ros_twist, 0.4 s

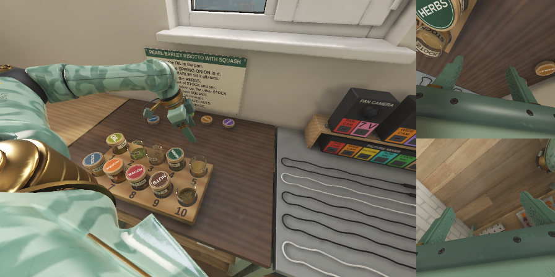R 29 -605 729, 0 -1 -100, -1 100 -1, 110. L 426 356 945, 23 -24 -94, 70 72 -1, 72. Base. Head 40 45. Camera 154 52 1311, 54 45 -71, 64 -77 0

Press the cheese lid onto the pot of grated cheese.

right_twist: {linear: {x: 0.000, y: 0.000, z: 0.000}, angular: {x: 0.00, y: 0.00, z: 0.00}}
right_gripper: {position: 0.110}
left_twist: {linear: {x: 0.202, y: -0.003, z: -0.038}, angular: {x: 0.07, y: 0.10, z: 0.71}}
left_gripper: {position: 0.072}
cmd_vel: {linear: {x: 0.000, y: 0.000}, angular: {z: 0.000}}
head: {pan: 0.00, tilt: 0.00}
